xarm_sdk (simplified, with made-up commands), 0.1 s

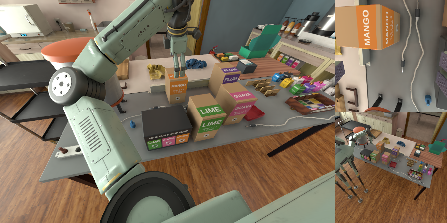R 689 -221 1109, 32 -15 -94, -94 11 -33, 120. Base. Camera 231 -26 1339, 64 -22 -74, -32 -95 0
arm.set_servo_cartesian([689.3, -221.4, 1108.8, -160.5, -5.9, -98.9])
arm.set_gripper_position(850)
base.move(0.0, 0.0, 0.0)

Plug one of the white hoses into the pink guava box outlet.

arm.set_servo_cartesian([692.5, -215.1, 1100.8, -161.0, -5.8, -99.3])
arm.set_gripper_position(566)
